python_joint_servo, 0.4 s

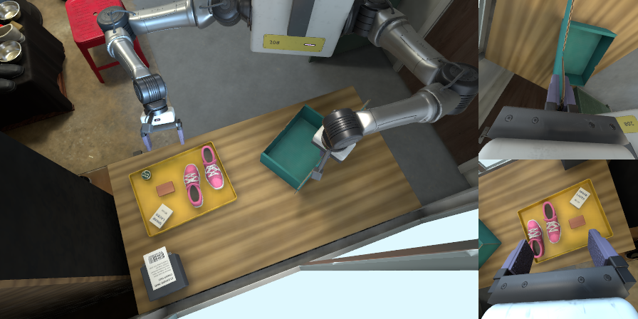R joints 55 80 -47 123 -107 63 26, 493 -383 240, 61 19 -77, 29 -96 0, 94. L joints 108 28 -93 95 -71 98 -147, 509 104 310, -8 6 -100, -57 -82 0, 3. Torso joints 290. Base. Camera 849 -101 1111, -34 -5 -94, -10 99 -2
right.servo_j([0.957, 1.402, -0.821, 2.143, -1.862, 1.103, 0.452])
right.gripper.move(0.094)
left.servo_j([1.884, 0.486, -1.630, 1.660, -1.236, 1.717, -2.572])
left.gripper.move(0.003)
torso.move(0.290)
base.move(0.000, 0.000, 0.000)

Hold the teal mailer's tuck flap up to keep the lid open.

left.servo_j([1.892, 0.484, -1.625, 1.653, -1.229, 1.727, -2.575])
left.gripper.move(0.000)
